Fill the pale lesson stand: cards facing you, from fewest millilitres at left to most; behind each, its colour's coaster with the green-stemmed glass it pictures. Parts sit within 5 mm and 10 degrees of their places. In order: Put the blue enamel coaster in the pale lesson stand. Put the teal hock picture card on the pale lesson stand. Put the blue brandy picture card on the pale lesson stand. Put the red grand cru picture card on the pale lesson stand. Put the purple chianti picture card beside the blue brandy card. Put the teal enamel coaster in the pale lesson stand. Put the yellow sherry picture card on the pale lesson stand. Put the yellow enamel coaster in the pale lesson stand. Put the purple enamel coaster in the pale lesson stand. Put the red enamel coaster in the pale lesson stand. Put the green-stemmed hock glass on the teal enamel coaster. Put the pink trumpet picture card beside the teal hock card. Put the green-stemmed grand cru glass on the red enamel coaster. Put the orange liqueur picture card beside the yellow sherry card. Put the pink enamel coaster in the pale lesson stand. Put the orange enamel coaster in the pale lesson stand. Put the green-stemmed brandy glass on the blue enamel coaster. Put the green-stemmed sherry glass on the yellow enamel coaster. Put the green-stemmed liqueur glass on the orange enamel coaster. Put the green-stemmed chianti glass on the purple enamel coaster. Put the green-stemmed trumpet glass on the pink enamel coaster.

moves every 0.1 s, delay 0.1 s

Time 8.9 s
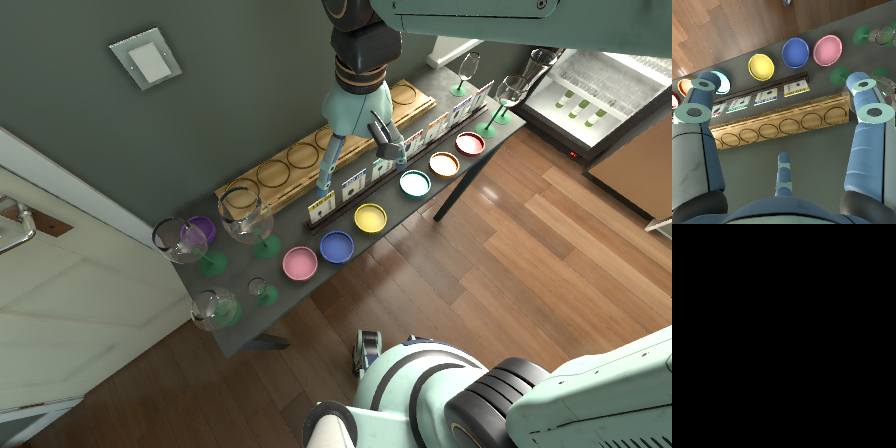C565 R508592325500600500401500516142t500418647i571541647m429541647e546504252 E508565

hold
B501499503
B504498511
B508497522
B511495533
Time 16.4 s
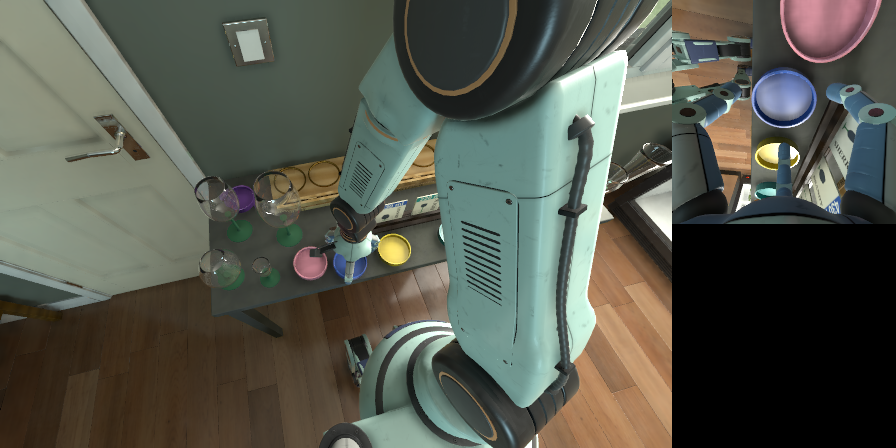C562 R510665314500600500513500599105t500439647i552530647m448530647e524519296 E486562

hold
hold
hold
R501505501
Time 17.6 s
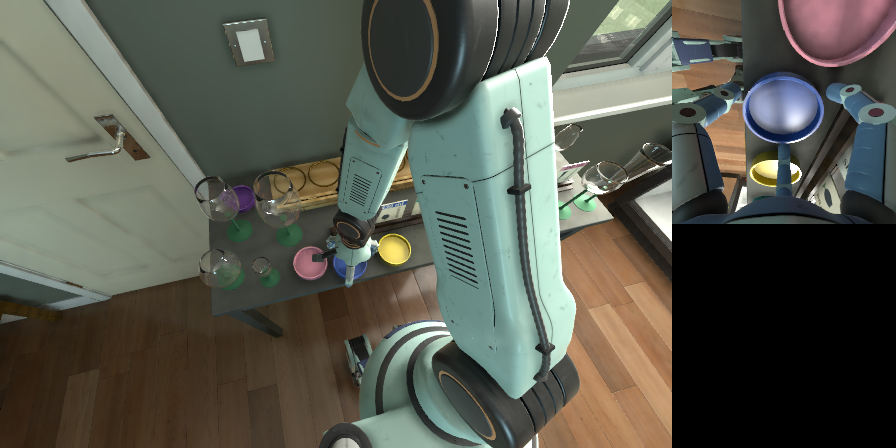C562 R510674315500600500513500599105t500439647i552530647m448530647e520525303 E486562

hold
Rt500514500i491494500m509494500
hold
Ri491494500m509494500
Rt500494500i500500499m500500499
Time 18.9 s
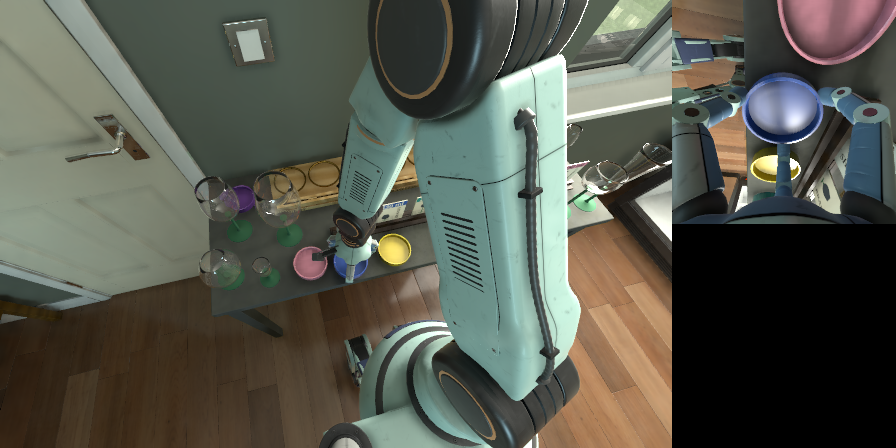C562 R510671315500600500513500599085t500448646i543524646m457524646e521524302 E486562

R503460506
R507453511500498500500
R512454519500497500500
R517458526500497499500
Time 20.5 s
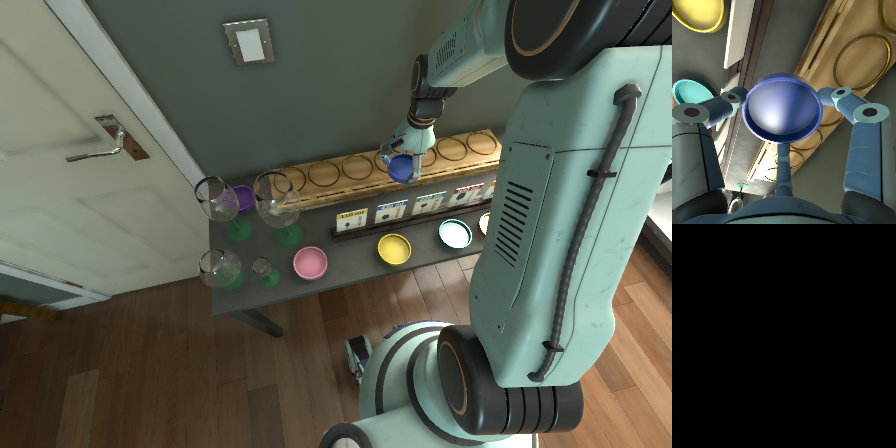C562 R549642372500600499489501599085t500448646i543524646m457524646e547521305 E486562

R528515544501496499500
R528516543501496499500
R528518543501496500500
R527521543501497500500m521487496
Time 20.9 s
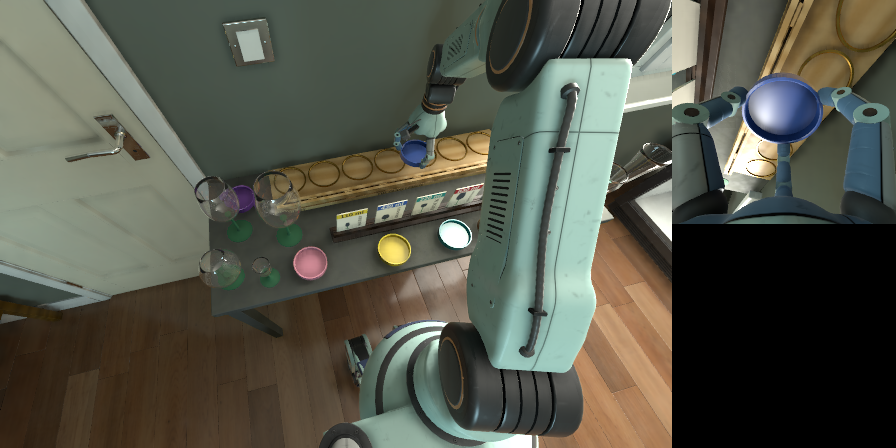C562 R562649391500600499483500598085t500448646i543524646m457524646e553534319 E486562

R524524539501498499500
R520526533501498499500
R514526524
R508523513501499500500
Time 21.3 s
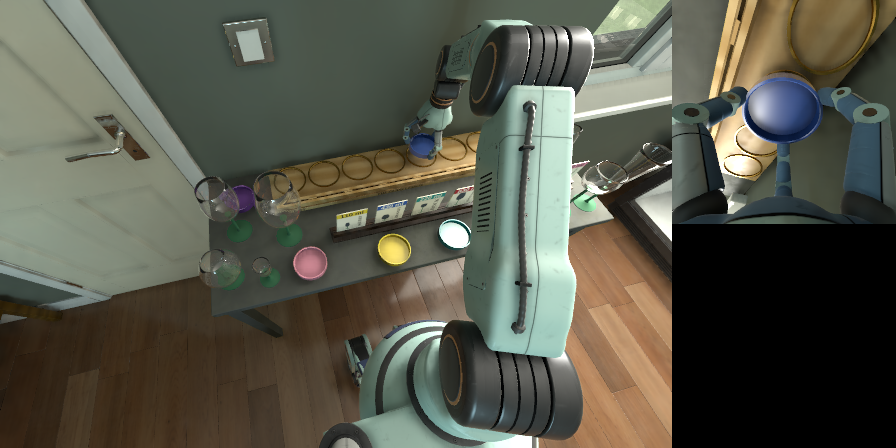C562 R573659406500600499479501598085t500448646i543524646m456524646e559553331 E486562

R503517505
R500512501
R499508500
hold
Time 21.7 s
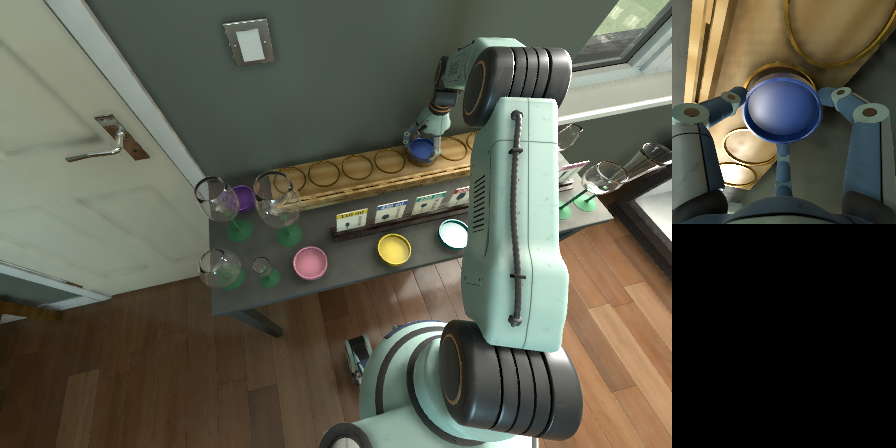C562 R574666409500600500478500598085t500447646i543524646m456524646e560561334 E486562

R500501500
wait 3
R500500499
R501500497
R501500497
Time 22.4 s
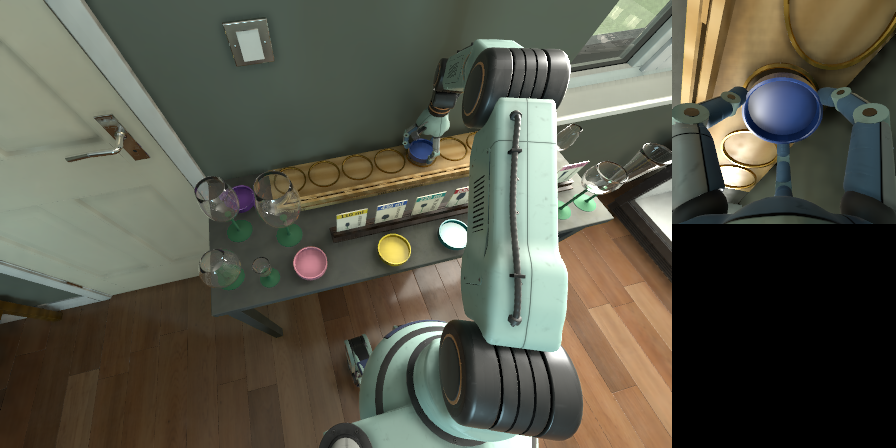C562 R574667409500600500478500598085t500447646i543524646m456524646e560561335 E486562

R500501499
Ri480488496
R500501500
R500501500
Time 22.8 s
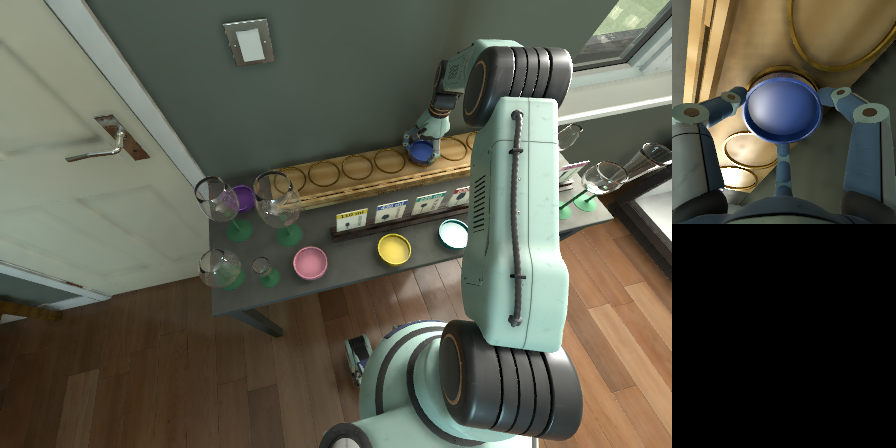C562 R575668408500600500479500598085t500447646i543524646m456524646e561561334 E486562

R500503500
R500504500
R500503500
R500502500
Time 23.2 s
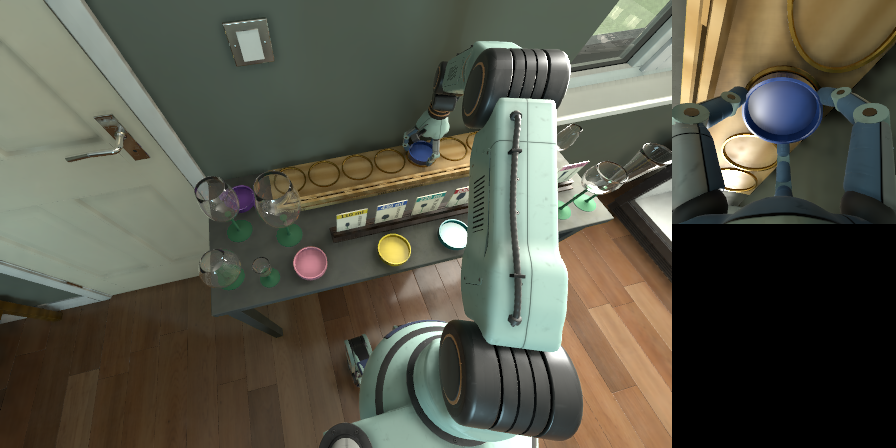C562 R575669408500600500479500598085t500447646i543524646m456524646e561561335 E486562

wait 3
R500501500
hold
R500500500
hold
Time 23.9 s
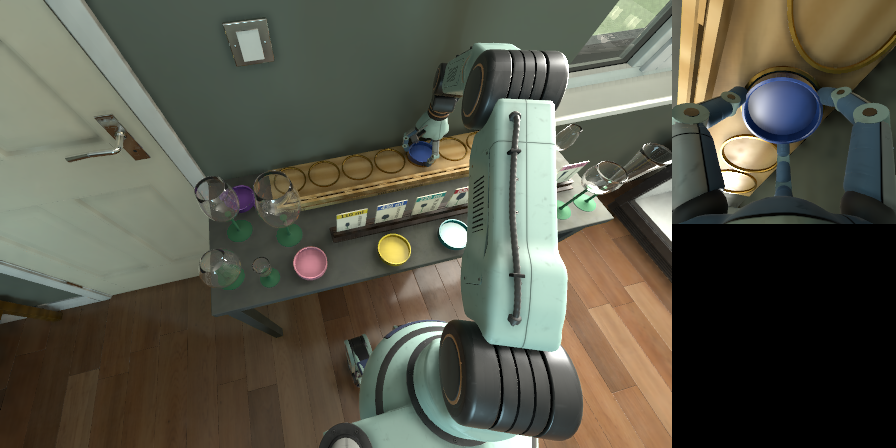C562 R575669408500600500479500598085t500447646i543524646m456524646e561562335 E486562

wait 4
R500499499t500514499i482489497m519489497
Rt500506500i492495499m509495499
R500499500t500499500i501500500m499500500
Rt500498500i502501500m498501500
Rt500496500i503502500m496502500
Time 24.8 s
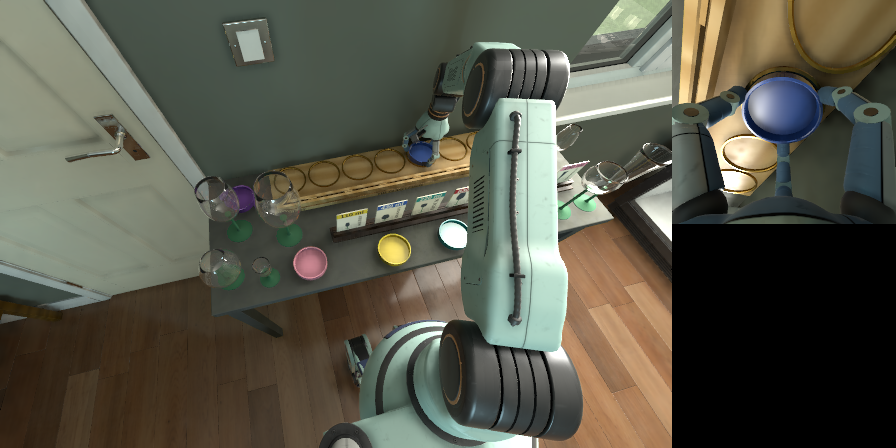C562 R575669408500600500479500598088t500446647i544525646m455525647e561562335 E486562

R500499500t500492500i509506500m492505500
R500495500i508505500m493505500
R500491500t500497500i505504500
R500486500t500501500i501501500
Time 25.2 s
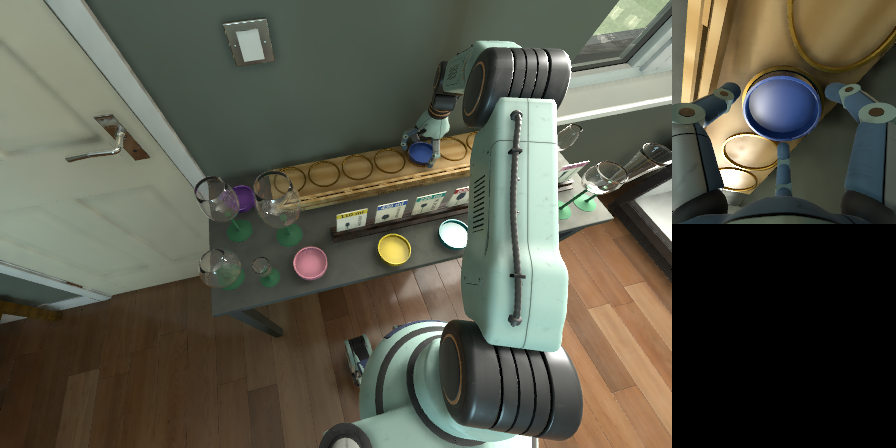C562 R574668408500600500478500598105t500438647i552529647m448529647e561561334 E486562

R500483500m500501500
R500489500
hold
R500500500
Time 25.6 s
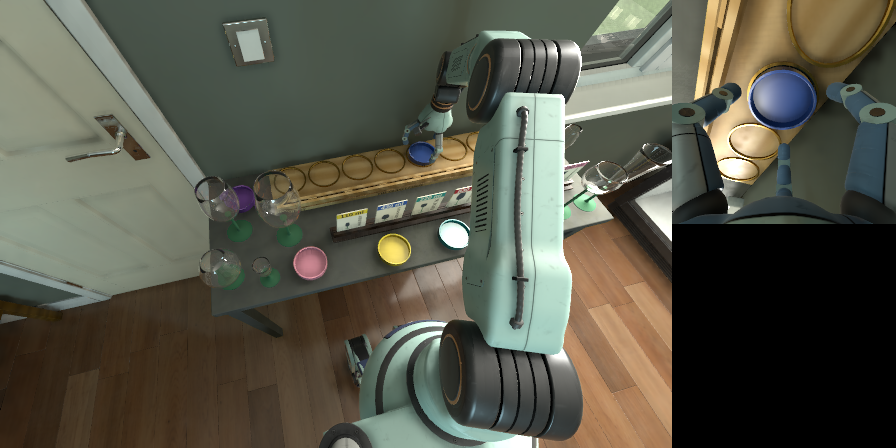C562 R575662408500600500479500598105t500440647i552530647m448530647e560558333 E486562

hold
R500499499t500506500i495497500m505497500
R499497495t500512500i490494500m510494500
R499494488i490494500m510494500
R497489479499500500500t500507500i490494500m510494500
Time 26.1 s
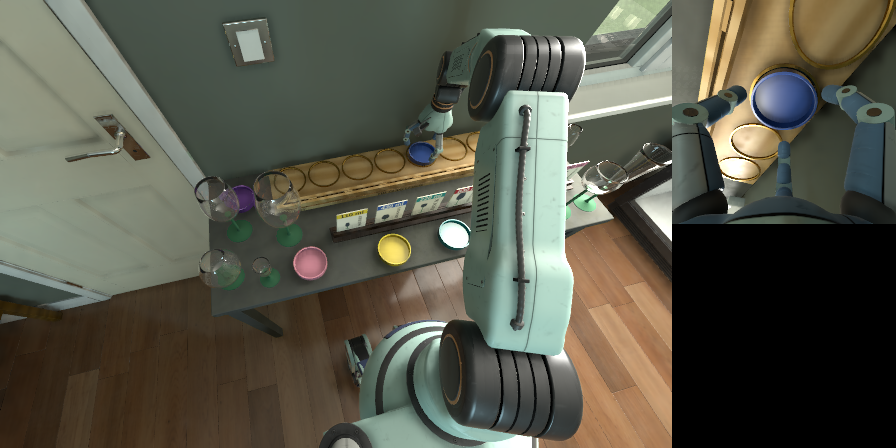C562 R574662406500600500479500598089t500448647i546526647m454527647e560556332 E486562

R496484470t500504500i489494500m510494500
R495481462499500500500t500504500i489494500m510494500
R495478455498500499500t500511500i489494500m510494500
R494477453497500499500t500512500i489494500m510494500
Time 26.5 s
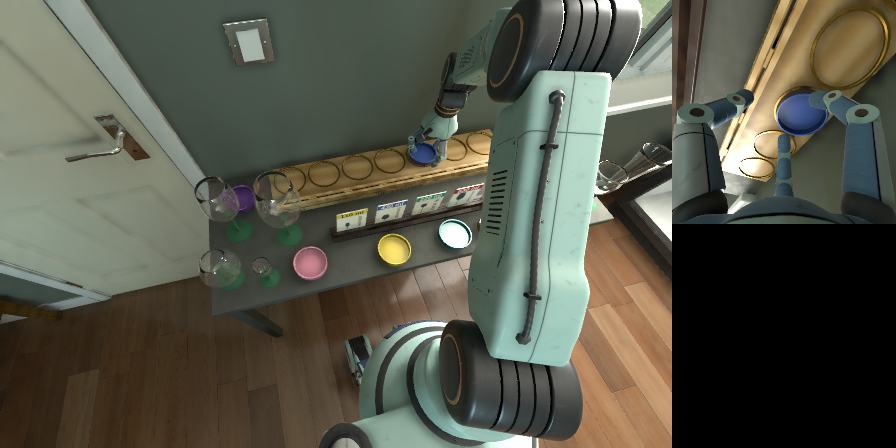C562 R572655392500600499479501598067t500455647i534519647m466520647e559543325 E486562

R494477452t500512500i489494500m511494500
R494478451497500500500t500512500i495497500m506497500
R494479451497500500500t500510500i496498500m505497500
R494482454t500505500i498499500m503498500
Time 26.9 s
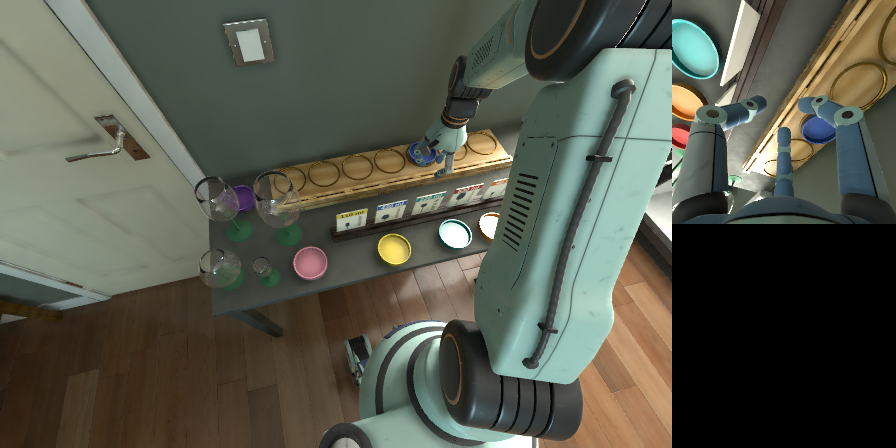C562 R569645371501600497479503598040t500471647i523514647m476514647e556526311 E486562

R495486458498500500500t500502499i496498499m504498499
R496494468t500507497i490494496m510494496
R497501477498499500500t500501500i499500500m500499500
R498507488i502501501m498501501
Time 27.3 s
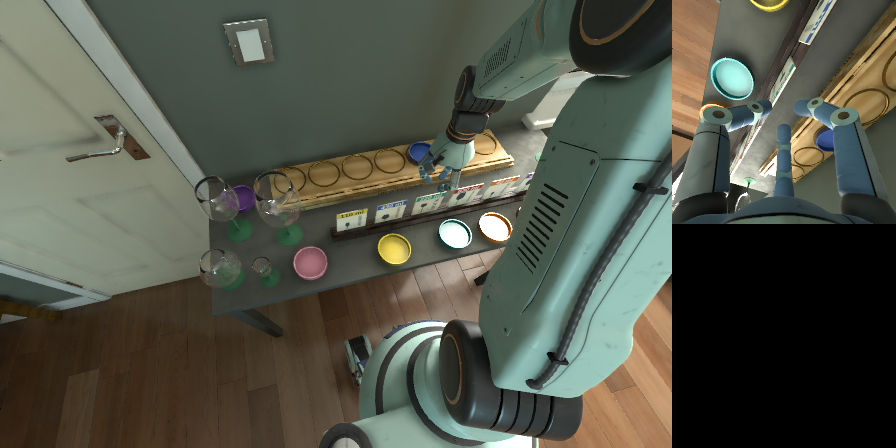C562 R566640354501600495478505598025t500478645i517510645m483510645e553516298 E486562

R500509497
R500509500
R500506500
R500503500
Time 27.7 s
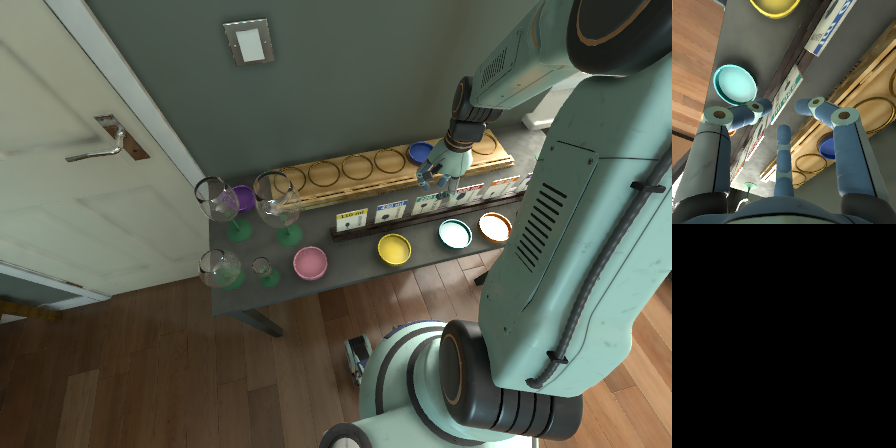C562 R566644352501600494478506597032t500475646i520512646m479512646e553517299 E486562

hold
hold
R500505500
R500512499499500500500
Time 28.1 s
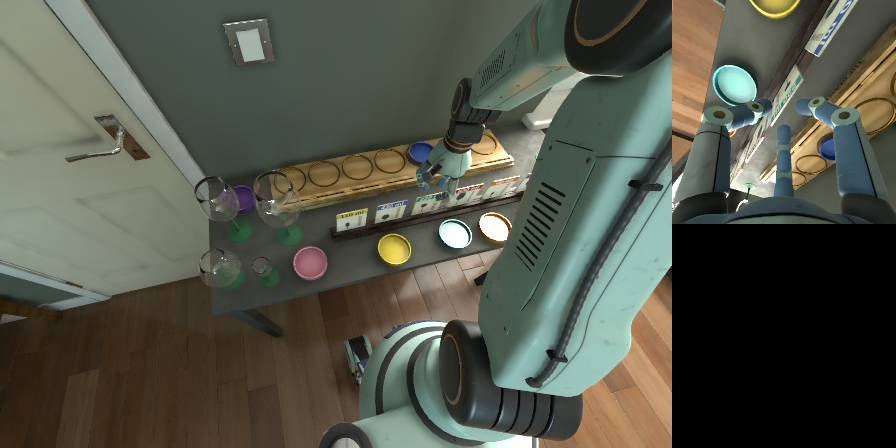C562 R566644352501600494478506597032t500475646i520512646m479512646e553517299 E486562

R499518499
R499522499
R500523499
R500522500
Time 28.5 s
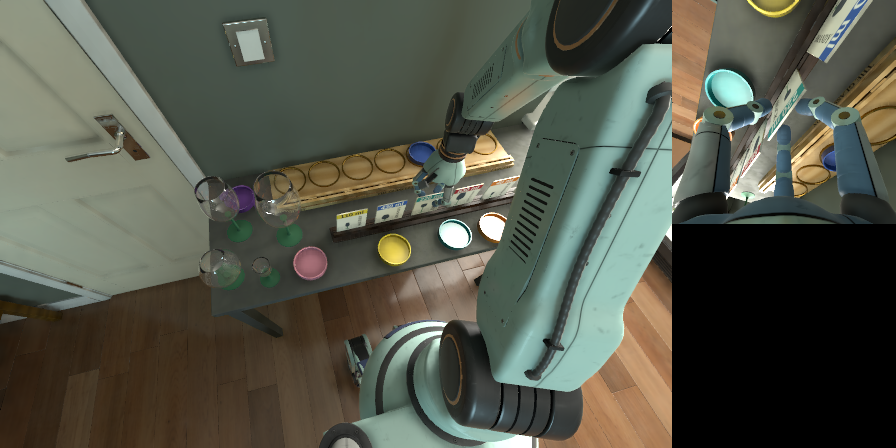C562 R566653352501600493478507597032t500475646i520512646m479512646e554521304 E486562

R500517500
R500513500
R500509500
R500506500
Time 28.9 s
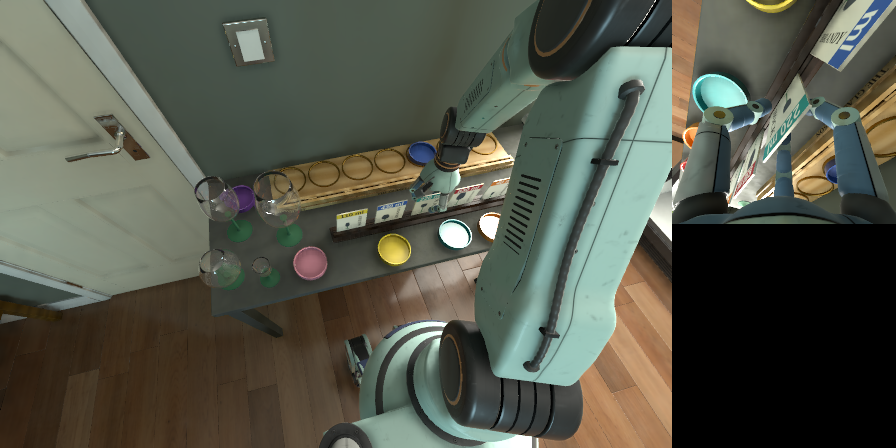C562 R566660352501600493478507597032t500475646i520512646m479512646e555525309 E486562

R500503500
hold
hold
Rt500505500i496498500m504498500
hold
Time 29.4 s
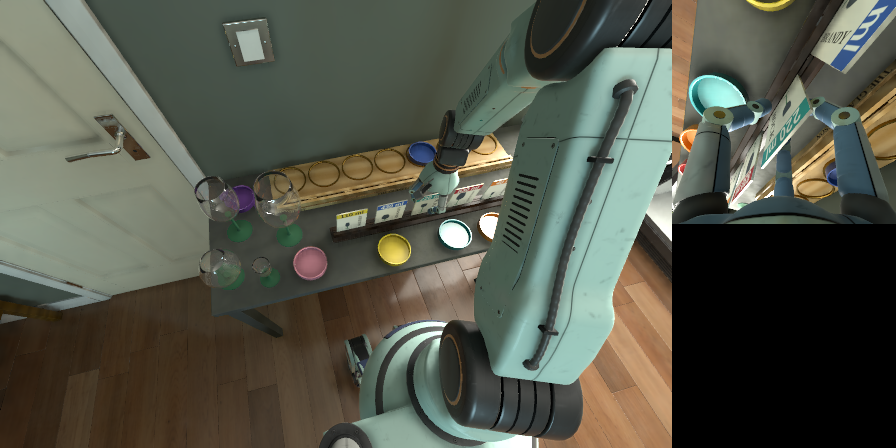C562 R566661352501600493478507597030t500476647i520512647m480512646e555526310 E486562

Rt500505500i496498500m504498500
Rt500505500i496497500m504498500
Rt500505500i496497500m504498500
Rt500505500i496497500m504497500
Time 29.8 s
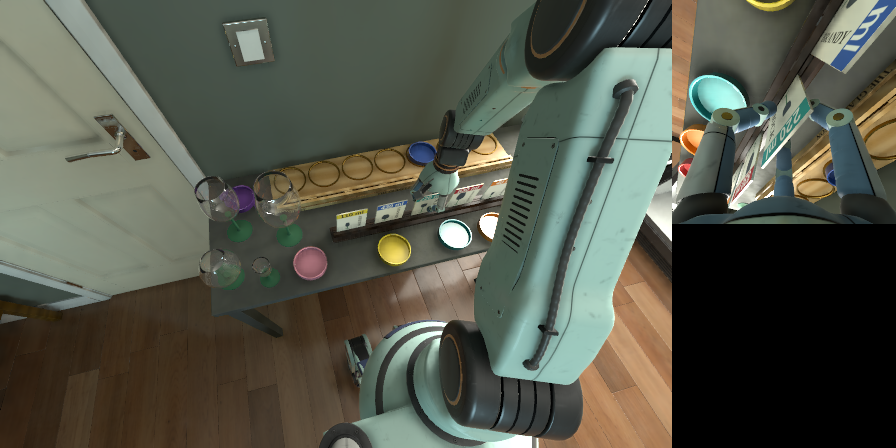C562 R566661352501600493478507597020t500483647i515509647m484509647e555526310 E486562

Rt500505500i495498500m504497500
Rt500505500i495498500m504497500
Rt500505500i495497500m504498500
Rt500505500i495497500m505498500
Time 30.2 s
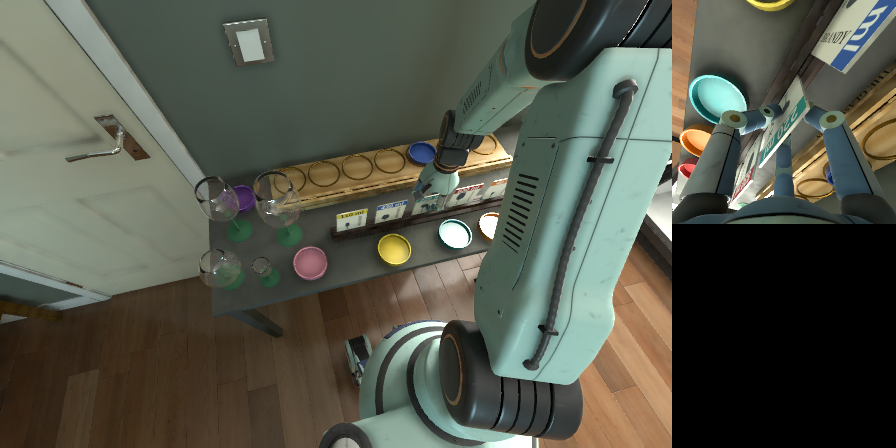C562 R566661352501600493478507597008t500489647i510506647m489506647e555526310 E486562

Rt500499500i495497500m505497500
Rt500499499i499499499m505496499
Rt500509496i491494494m508494495
Rt500523487i476485480m523486481
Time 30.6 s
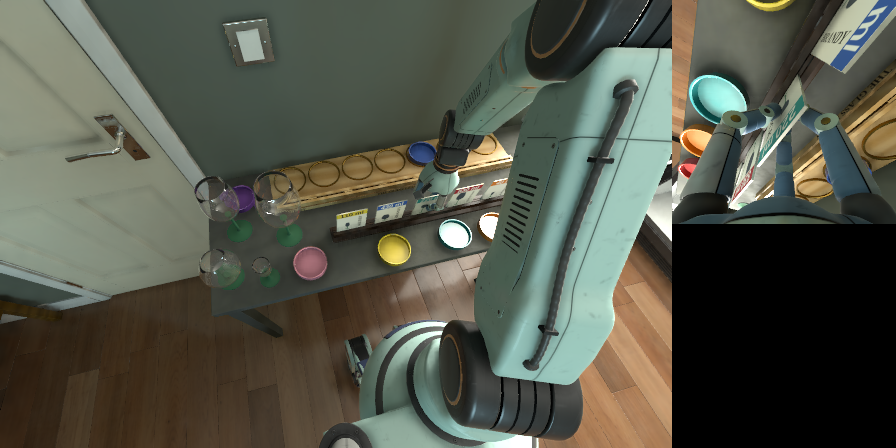C562 R566661352501600493478507597003t500488647i507505647m493504647e555526310 E486562

Rt500533478i465479465m534480465
Rt500534474i463478459m536478460
R500499500i464478460
R500494500m535478461
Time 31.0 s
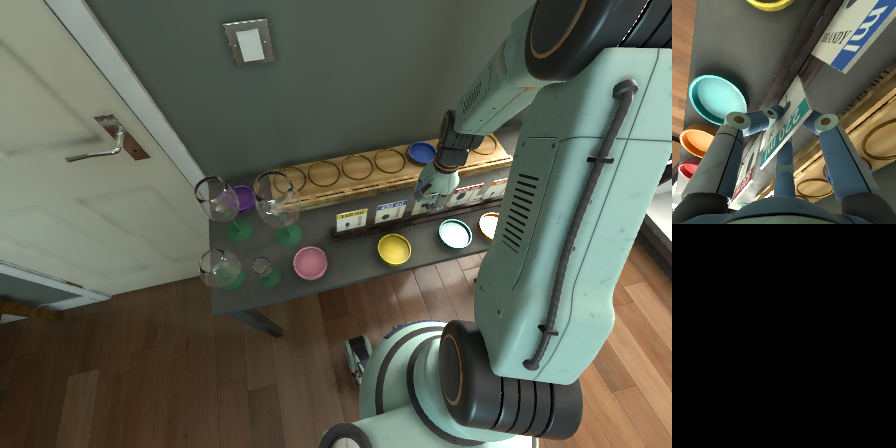C562 R566661352501600493478507597000t500492646i505505645m495505646e555526310 E486562

R500487500t500532475
R498481503
R495478509
R489477521501500500500
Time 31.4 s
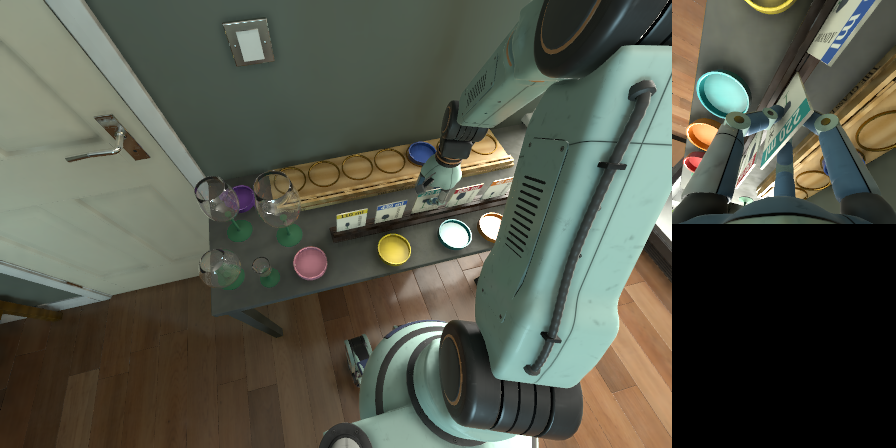C562 R565655353501600493478507597000t500492646i505505645m495505646e554523307 E486562

R483479532502500500500
R478482539503500500500
R477486541503500501500
R480495537503501501500
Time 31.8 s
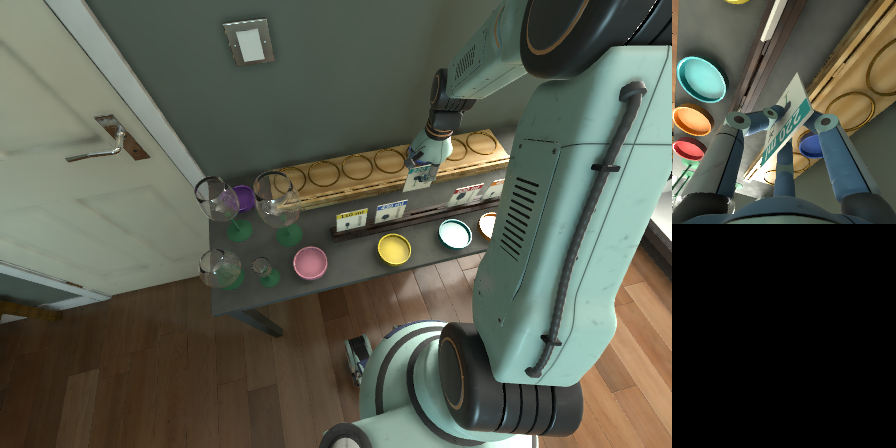C562 R558646368501600497478504597000t500492646i505505645m495505646e551523307 E486562

R484503529
R490511518
R496515508
R499514502
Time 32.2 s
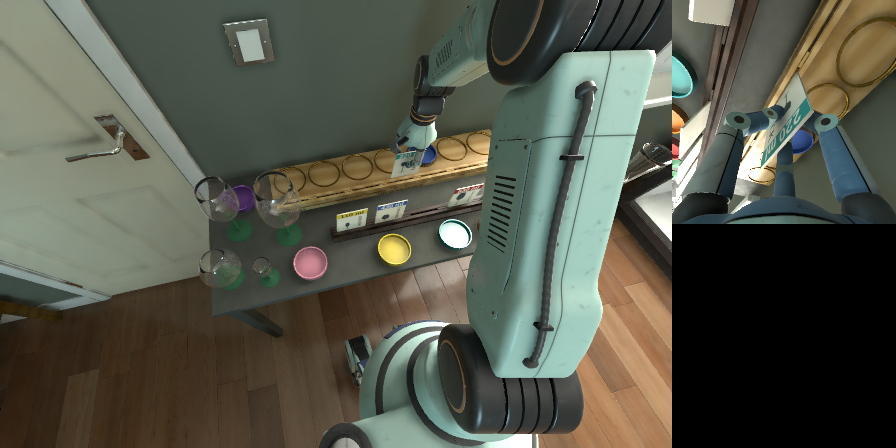C562 R552648378501600498479502598000t500492646i505505645m495505646e548528313 E486562

R500509500
R500505500501500500500
R500503500
hold
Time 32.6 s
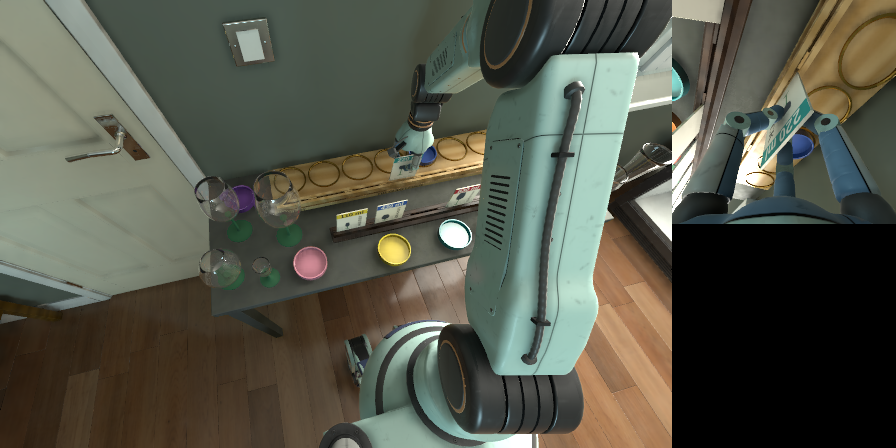C562 R552652379501600499479501598000t500492646i505505645m495505646e548530316 E486562

hold
hold
R500501500500499500500
R499502501
R499504501500499500500
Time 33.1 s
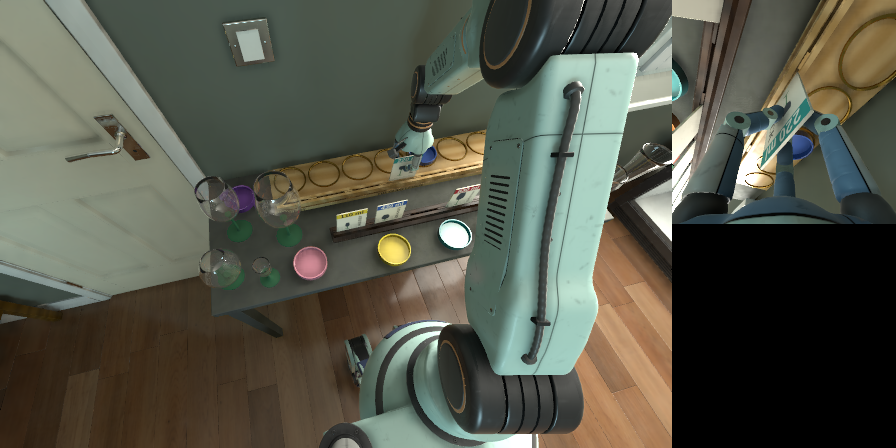C562 R552652379501600499478501597000t500492646i505505645m495505646e548531316 E486562

R500504500
R500504500
R500504500
R500504500
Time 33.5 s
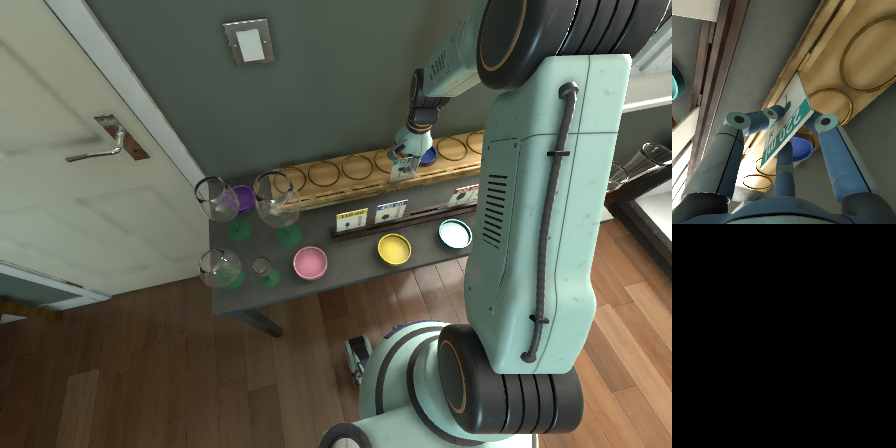C562 R552654379501600499477501597000t500492646i505505645m495505646e548532317 E486562

R500505500
R500505500
R500505500
R500506500
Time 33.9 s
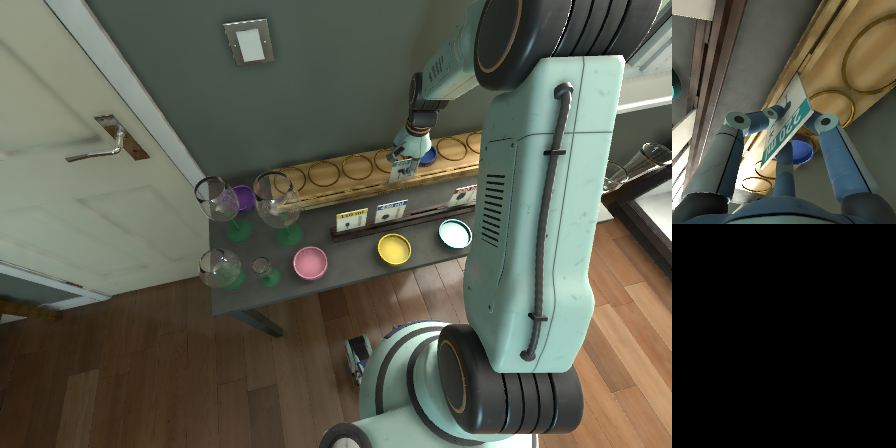C562 R552656379501600499477501597000t500492646i505505645m495505646e548533318 E486562

R500506500
R500505500
R500505500
R500504500
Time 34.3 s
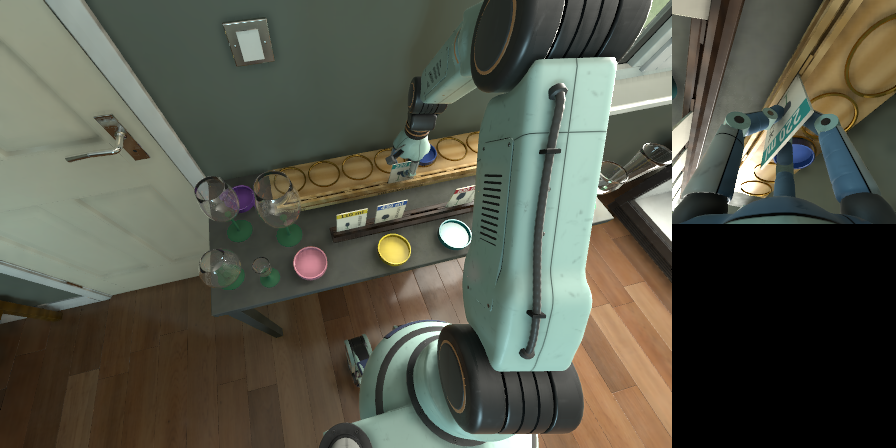C562 R552659379501600499477501597000t500492646i505505645m495505646e548534319 E486562

R500502500
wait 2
Rt500518490i479487484m521487484
R500500500t500499500i499500500m501500500
Rt500498500i502501500m498501500
Rt500496499i503502499m497502499
